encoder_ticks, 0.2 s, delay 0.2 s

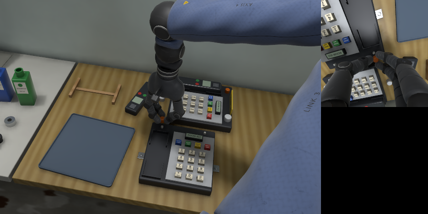R joints 116 27 -120 111 -66 15 95, 715 -105 71, 0 0 -100, 25 97 0, 4, tips 0 -15 177, 15 12 178, -15 12 178. Torso joints 577. Base. Camera 40 -224 806, 69 13 -71, 25 -97 6
3363,2360,684,3308,1293,2215,3129,4,0,-15,177,15,12,178,-15,12,178,577,0,0,2048

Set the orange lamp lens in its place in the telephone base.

3360,2360,684,3306,1293,2214,3130,0,0,-10,175,15,9,178,-15,10,178,577,0,0,2047
